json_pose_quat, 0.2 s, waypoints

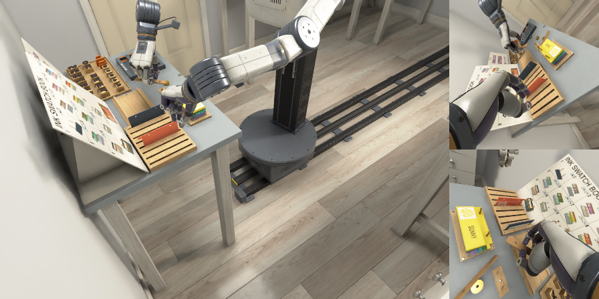R 636 -97 897, -1 3 -100, 88 47 1, 5, tips 18 32 107, 19 58 109, 6 45 63, -10 43 56, -22 42 51. L 732 169 938, 28 -17 -95, 24 97 -10, 13, tips 15 -33 124, 23 -61 125, 7 -61 126, -10 -40 66, -21 -39 59. Base. Camera 1072 717 1467, -46 -51 -72, -69 72 -6
{"right": {"position": [0.636, -0.097, 0.897], "rotation": [0.010, -0.517, -0.856, -0.011], "gripper": 0.005, "thumb": [0.018, 0.032, 0.107], "index": [0.019, 0.058, 0.109], "middle": [0.006, 0.045, 0.063], "ring": [-0.010, 0.043, 0.056], "little": [-0.022, 0.042, 0.051]}, "left": {"position": [0.732, 0.169, 0.938], "rotation": [0.149, 0.110, 0.980, -0.070], "gripper": 0.013, "thumb": [0.015, -0.033, 0.124], "index": [0.023, -0.061, 0.125], "middle": [0.007, -0.061, 0.126], "ring": [-0.010, -0.040, 0.066], "little": [-0.021, -0.039, 0.059]}, "base": [0.000, 0.000, 0.000]}

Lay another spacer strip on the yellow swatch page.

{"right": {"position": [0.628, -0.054, 0.897], "rotation": [0.012, -0.617, -0.787, -0.015], "gripper": 0.000, "thumb": [0.019, 0.040, 0.103], "index": [0.020, 0.050, 0.104], "middle": [0.006, 0.044, 0.063], "ring": [-0.011, 0.042, 0.057], "little": [-0.021, 0.042, 0.051]}, "left": {"index": [0.023, -0.061, 0.126]}}
